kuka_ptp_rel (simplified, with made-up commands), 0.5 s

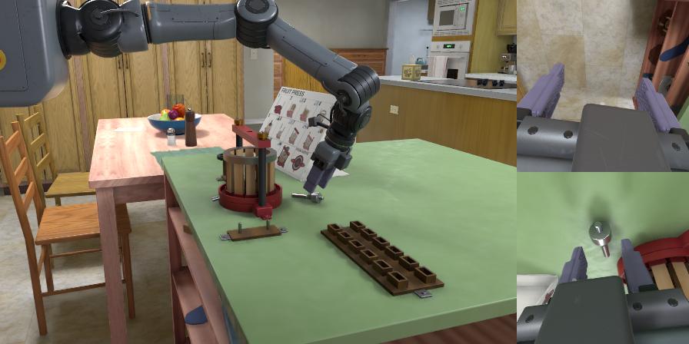R joints 157 83 69 60 81 31 -91, -3 -731 49, 32 29 -90, -66 75 1, 46. L joints 156 7 -138 120 -29 43 -162, 387 62 298, 0 0 -100, 0 -100 0, 94. Torso joints 561. Base. Camera -1043 -420 380, 95 -15 -27, -16 -99 0

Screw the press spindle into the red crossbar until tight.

R: PTP_REL {A1 0.65, A2 3.87, A3 1.21, A4 -3.56, A5 -2.29, A6 -0.33, A7 0.39}
